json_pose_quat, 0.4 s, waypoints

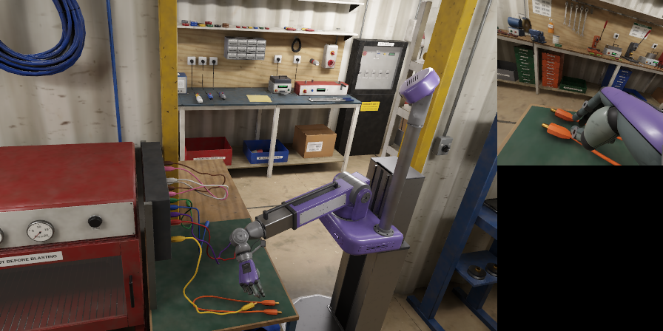R 565 292 62, -40 23 -89, 30 95 11, 6, tips 15 38 122, 23 59 122, 6 58 123, -8 32 78, -18 32 70. Base. Camera 988 1286 1157, -28 -85 -45, -96 28 8
{"arm": {"position": [0.565, 0.292, 0.062], "rotation": [0.218, -0.136, -0.962, -0.088], "gripper": 0.006, "thumb": [0.015, 0.038, 0.122], "index": [0.023, 0.059, 0.122], "middle": [0.006, 0.058, 0.123], "ring": [-0.008, 0.032, 0.078], "little": [-0.018, 0.032, 0.070]}, "base": [0.000, 0.000, 0.000]}

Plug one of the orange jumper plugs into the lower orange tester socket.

{"arm": {"position": [0.561, 0.294, 0.056], "rotation": [0.221, -0.138, -0.961, -0.090], "gripper": 0.032, "thumb": [0.015, 0.024, 0.122], "index": [0.024, 0.071, 0.123], "middle": [0.006, 0.071, 0.123], "ring": [-0.008, 0.031, 0.077], "little": [-0.018, 0.032, 0.071]}}
